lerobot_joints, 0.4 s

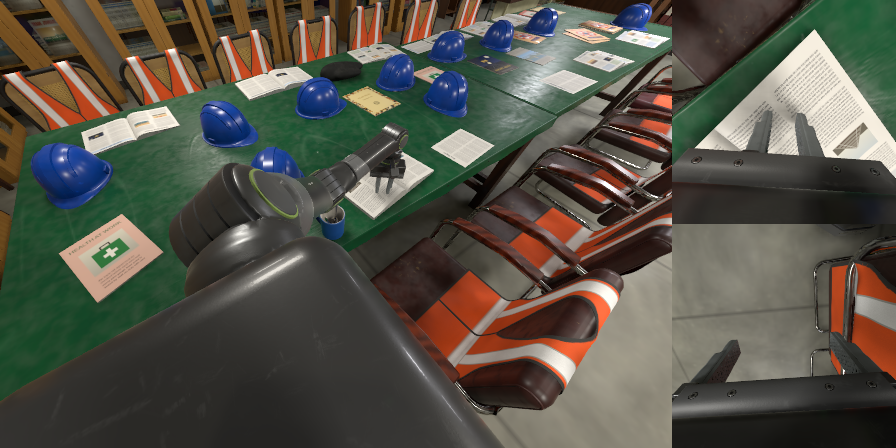R joints 22 33 94 35 -115 8, 504 -392 102, 0 0 -100, 0 100 0, 110. L joints 34 34 58 32 -99 42, 573 458 51, -4 -4 -100, -77 64 0, 28. Torso joints 725. Camera 95 59 667, 33 48 -81, 83 -56 0
{"right_j1.pos": 22.5, "right_j2.pos": 33.1, "right_j3.pos": 93.6, "right_j4.pos": 35.0, "right_j5.pos": -114.6, "right_j6.pos": 8.0, "right_grip.pos": 100, "left_j1.pos": 34.4, "left_j2.pos": 34.0, "left_j3.pos": 58.1, "left_j4.pos": 32.5, "left_j5.pos": -98.7, "left_j6.pos": 41.6, "left_grip.pos": 25, "t1.pos": 725.2}

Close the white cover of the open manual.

{"right_j1.pos": 22.7, "right_j2.pos": 33.0, "right_j3.pos": 93.2, "right_j4.pos": 34.9, "right_j5.pos": -114.6, "right_j6.pos": 7.9, "right_grip.pos": 100, "left_j1.pos": 36.7, "left_j2.pos": 29.9, "left_j3.pos": 56.3, "left_j4.pos": 29.1, "left_j5.pos": -98.7, "left_j6.pos": 43.2, "left_grip.pos": 26, "t1.pos": 724.5}
